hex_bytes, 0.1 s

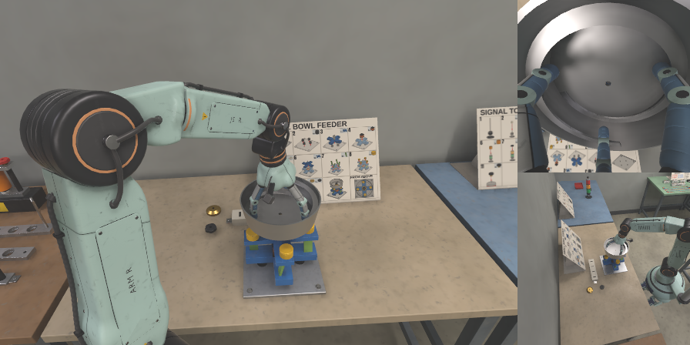R 35 493 609, 13 98 14, -73 -1 68, 130, tips 0 -71 148, 65 38 148, -63 37 149. Base. Camera 718, -3 54 84, 100 5 0

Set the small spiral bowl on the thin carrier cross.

80380781C800800800005800800800800800800800800800800800800
